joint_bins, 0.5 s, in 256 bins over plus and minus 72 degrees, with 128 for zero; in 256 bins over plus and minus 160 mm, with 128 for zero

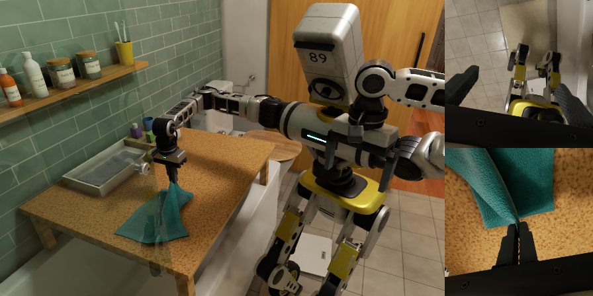R joints 96 81 -96 108 -89 92 6, 373 -403 76, -4 -1 -100, 36 -93 0, 4. L joints 154 49 -107 121 -39 98 -111, 259 176 315, 0 0 -100, 0 -100 0, 110. Torso joints 308. Base. Camera 816 389 689, -57 -66 -49, -74 67 -4

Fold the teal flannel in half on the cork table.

118 128 124 114 124 115 115 1 128 128 128 128 128 128 128 255 128 128 128 128
